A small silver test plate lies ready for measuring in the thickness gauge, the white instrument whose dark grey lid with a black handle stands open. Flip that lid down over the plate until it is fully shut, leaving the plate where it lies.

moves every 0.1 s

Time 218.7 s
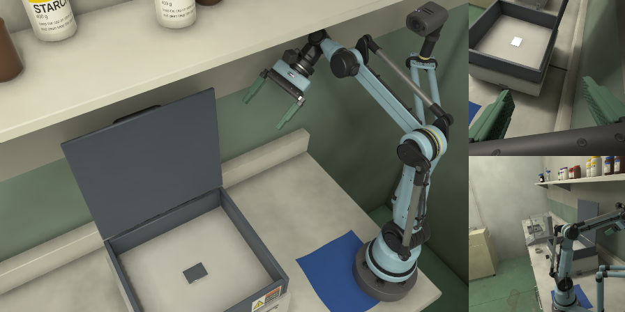C549 R516678441438561450424471559094

R500500500500500500482
R496499501499506498500
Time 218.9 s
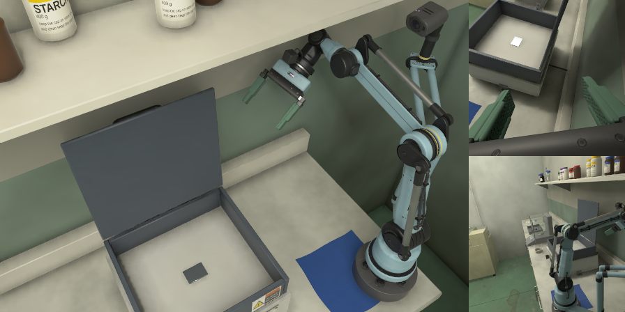C549 R516678441438561450425471559094

R490498503497515495460
R482496504494527492460
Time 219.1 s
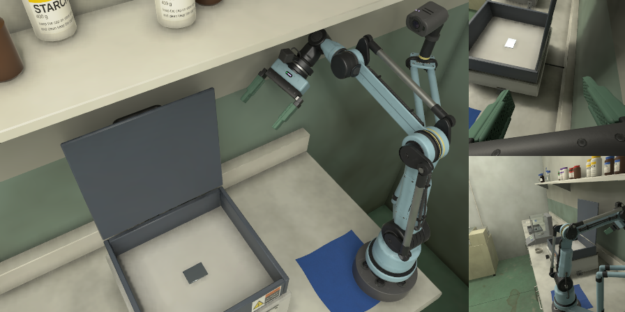C549 R513678442435562456431476568091

R477495506490536491460
R473493508487542493461
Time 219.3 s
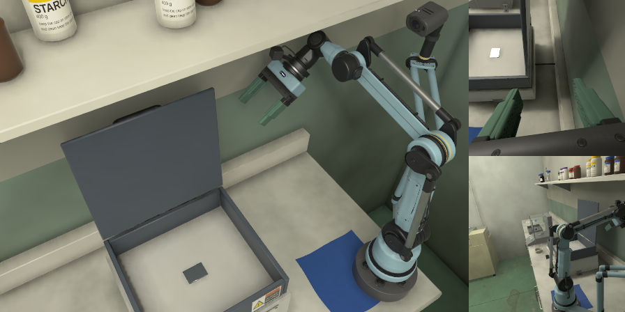C549 R509677443429564469450485585062

R471492509485544497500
R469491509480545502500
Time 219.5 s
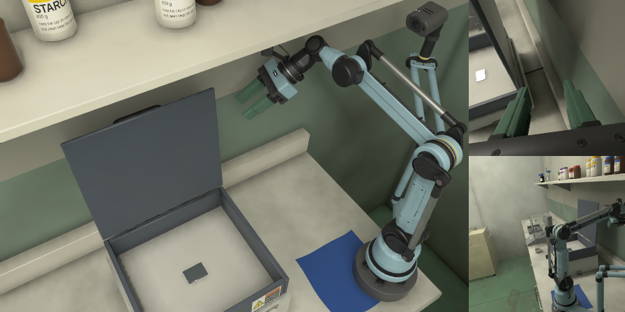C549 R503675445424563485477495597045

R466490509475545507500
R463488507468541513500
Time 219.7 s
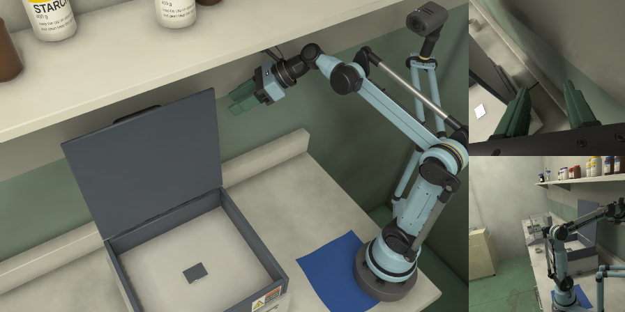C549 R496673447418557498506512599045

R459487505463535518500
R460487493466523520500
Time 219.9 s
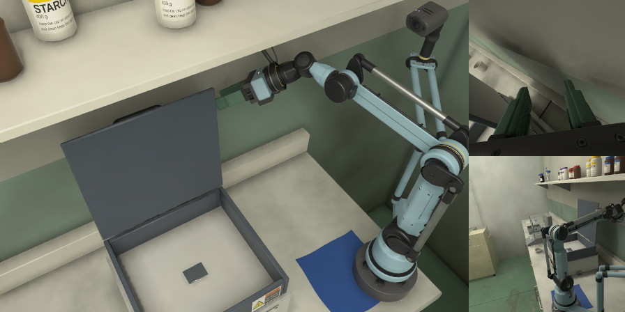C549 R488671447411546504524538589045

R463489476477509519500
R475489463488499515500
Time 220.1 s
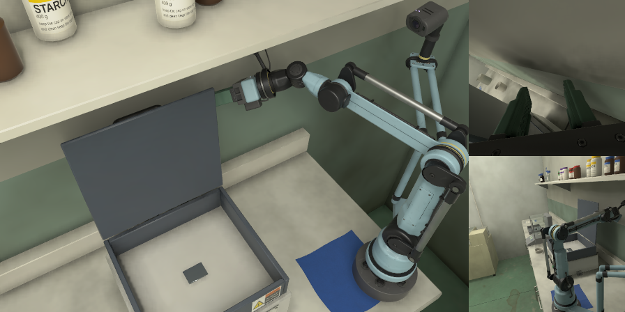C549 R482669442406535502521552583045

R488489458494496511500
R502487460496496507500
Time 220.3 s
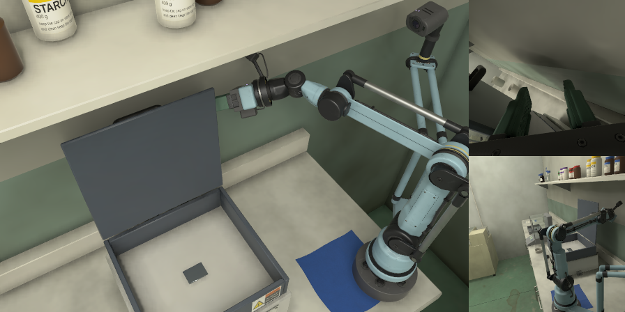C549 R480666434404529499516556581045

R511487462496497504500
R517487465494497503500
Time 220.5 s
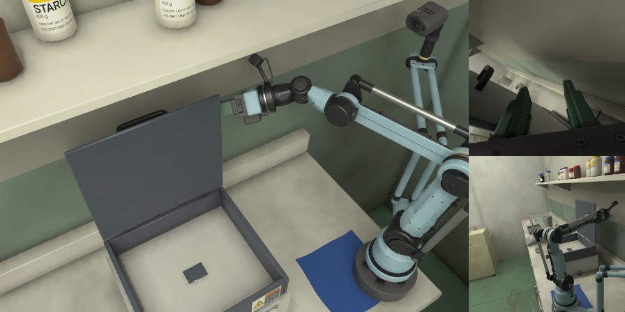C549 R482664427404527496513559580045

R520487466493498502500
R520486467489497501500
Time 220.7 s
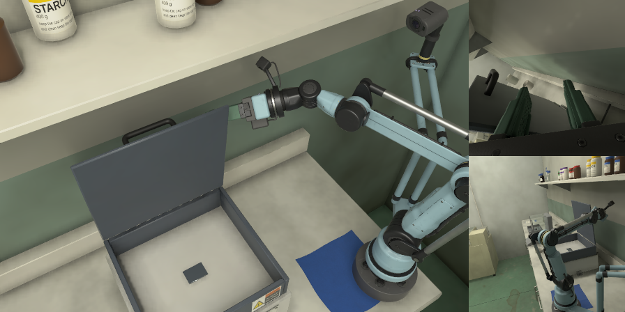C549 R486661420403525494511563577045

R518484468486495500500
R510481472480490498500
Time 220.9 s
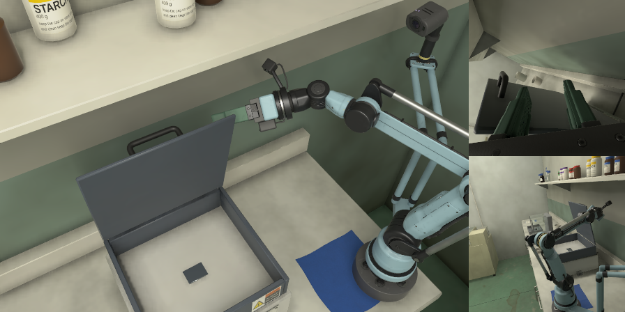C549 R490658414404524488509571570045

R499478477475486495500
R488478484472483494500
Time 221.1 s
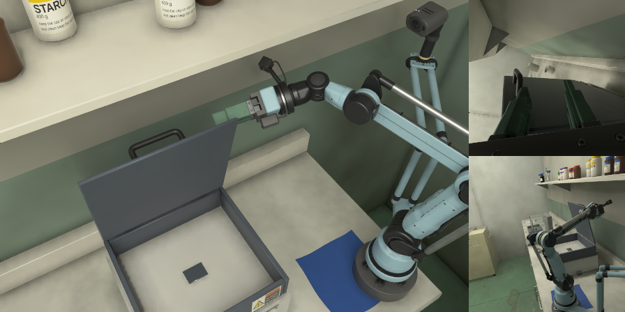C549 R489654410407524474505582557045

R479481491473482493500
R474487494477480494500
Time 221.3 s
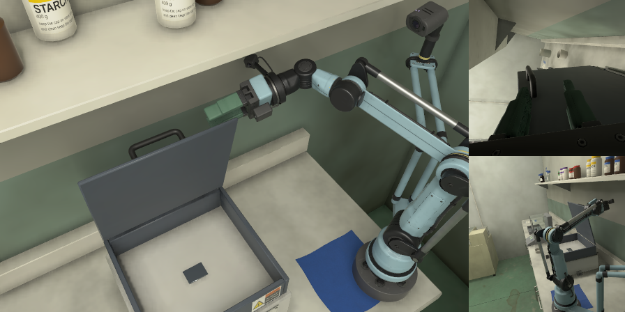C549 R485650409412522459503590543045

R471492495482479496500
R470496490488478500500
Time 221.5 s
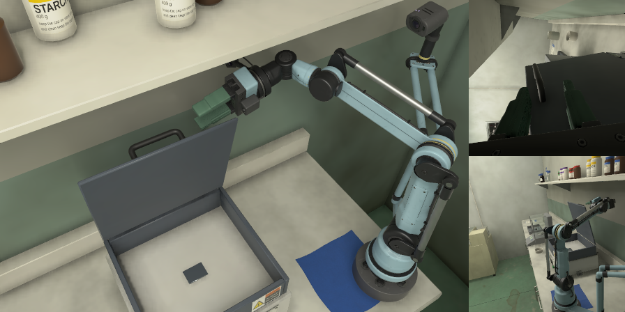C549 R479649407419519444499595532045

R469499484494477504500
R471501479497480506500
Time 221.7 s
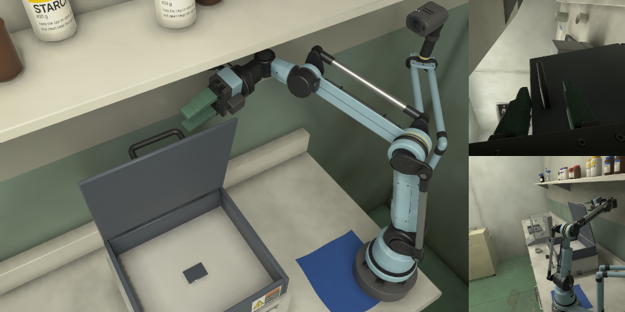C549 R473649404428514432492595529045

R473502477499486506500
R479502479499492504500
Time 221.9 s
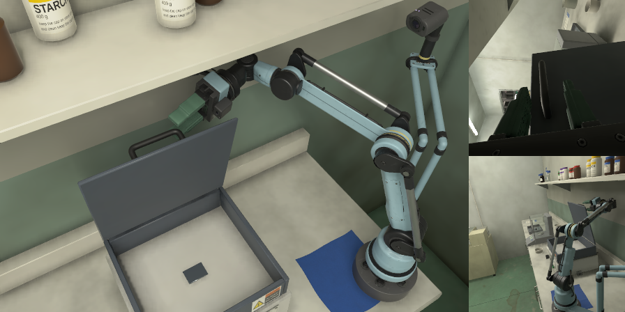C549 R468649399434511426486595527045

R485502483500496502500
R491501490
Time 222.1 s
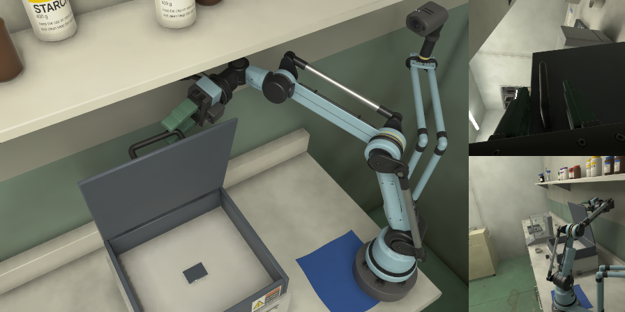C549 R465650396436511424485595526045

R496501495
hold
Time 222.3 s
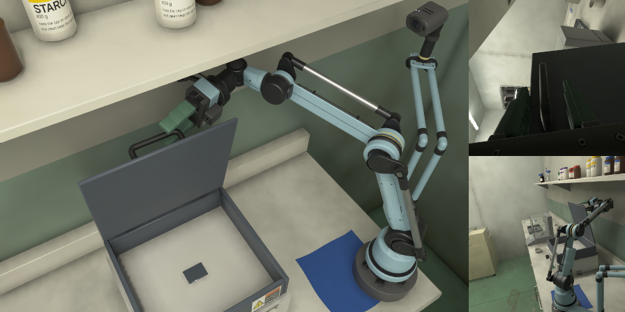C549 R465650396436511424484595527045

hold
hold
R501498497501500501489
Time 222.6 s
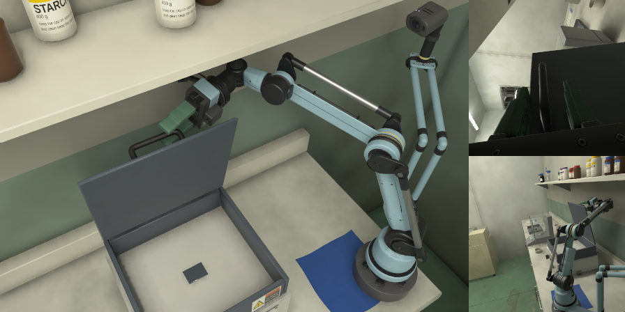C549 R465650396436511424485595527045

R501497494501499501460
R500498494501499501460
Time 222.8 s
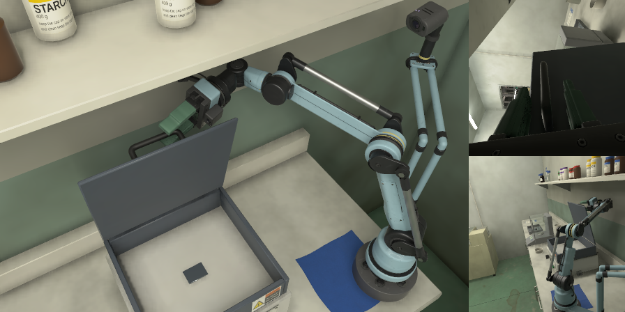C549 R465649395436511424484595527045

R500500497501500500460
hold
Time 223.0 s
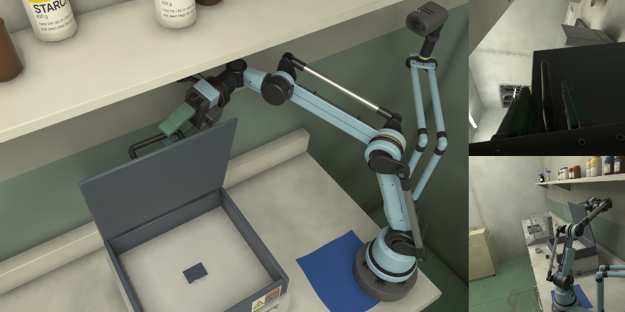C549 R465649394436511424483595528034

R500500500500500500466
hold
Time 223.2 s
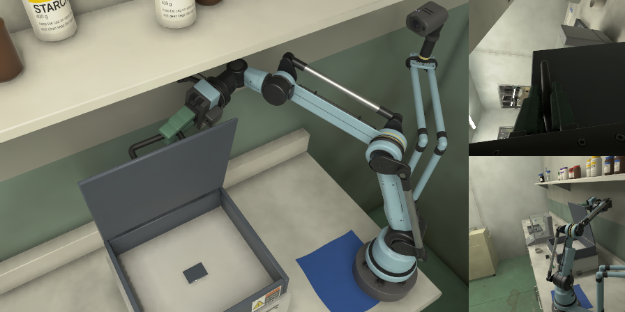C549 R465649394436511424483595528016

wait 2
R501500499
R506502491504498502500
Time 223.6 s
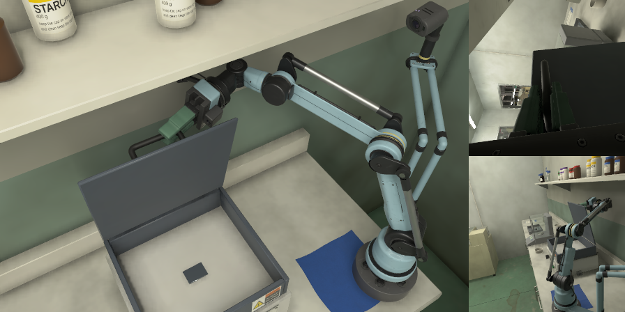C549 R465649394436511424483595528016

R512505480508496503500
R520509468514494505500
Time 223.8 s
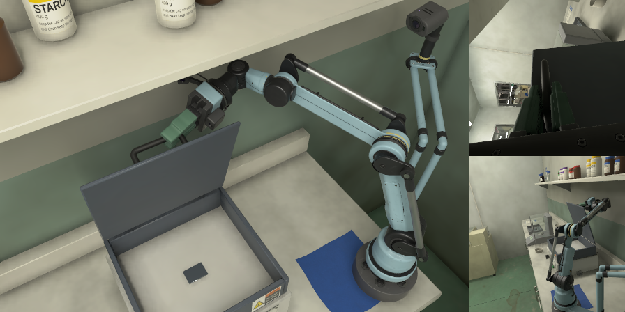C549 R467650391437513423481593532016

R525515459518492506500
R529521454521491507500
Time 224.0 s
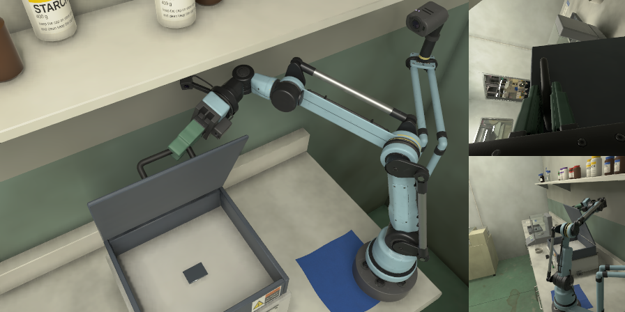C549 R471652383440520423476588541016

R529526453523491507500
R529532455524491506500
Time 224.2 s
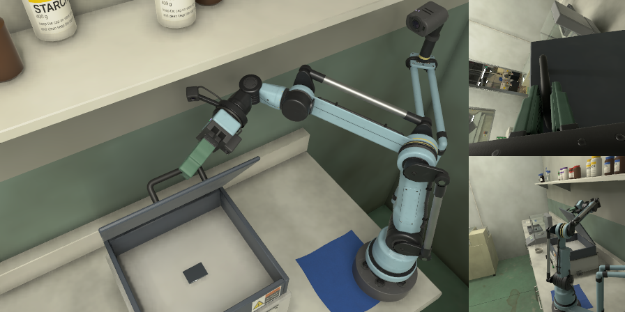C549 R477657374443529423469579552016

R527536458524492506500
R526540461524492505500
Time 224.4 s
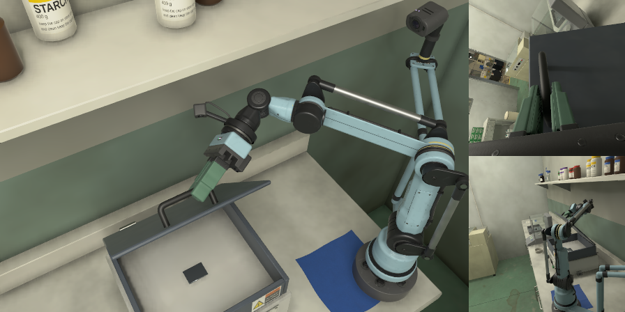C549 R482663365446539425463569562016

R524544465524493505500
R522548468525493504500
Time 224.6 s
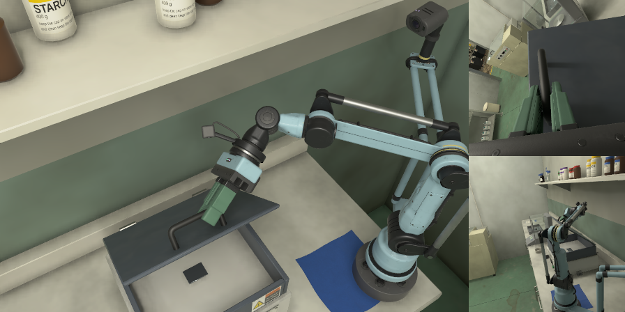C549 R487671358447548430458557571016

R520550472525494503500
R518553477525495503500
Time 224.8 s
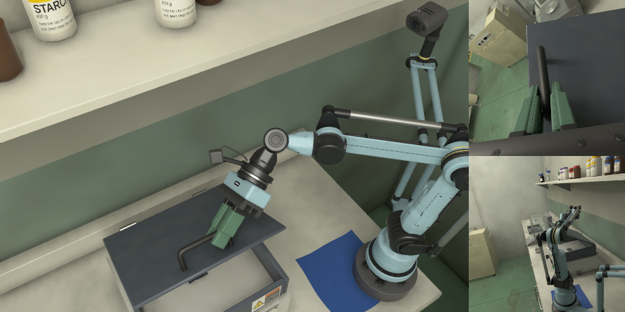C549 R491681352448558437454543578016

R516554481525496503500
R512550486523497503500
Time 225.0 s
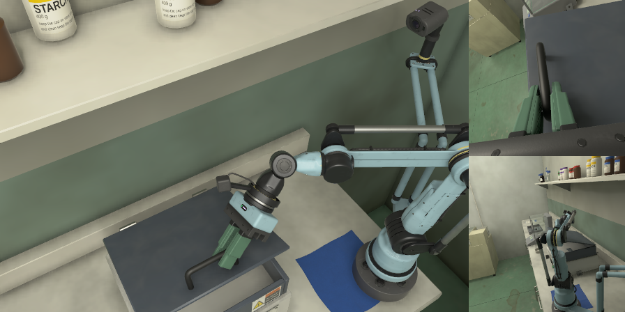C549 R494691347448566446451529582016

R510545491520497502500
R507537495516498501500
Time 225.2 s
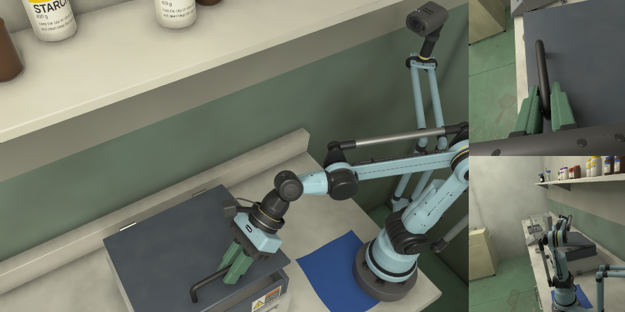C549 R495700345447572455450516585016

R506530498513499500500
R504523500510500500500
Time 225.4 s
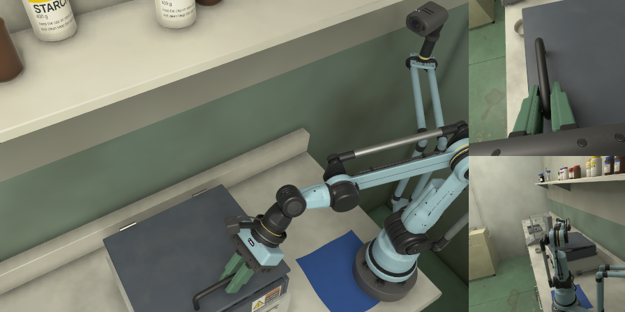C549 R496707344447575461449508586016

R504517501508500500500
R503512501506500499500
